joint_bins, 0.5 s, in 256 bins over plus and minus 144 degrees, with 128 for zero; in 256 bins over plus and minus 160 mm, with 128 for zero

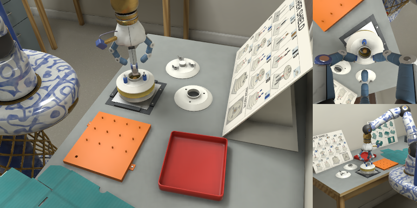R joints 39 43 84 121 -50 64 -48, 403 152 108, 2 0 -100, -46 89 -1, 47, tips 0 -32 132, 27 15 132, -27 15 133. Torso joints 526. Base. Camera 729 -473 614, -28 67 -69, 94 34 -6

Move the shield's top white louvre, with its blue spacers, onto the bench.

129 128 128 129 128 128 128 84 128 128 128 128 128 128 128 128 128 128 128 128 128
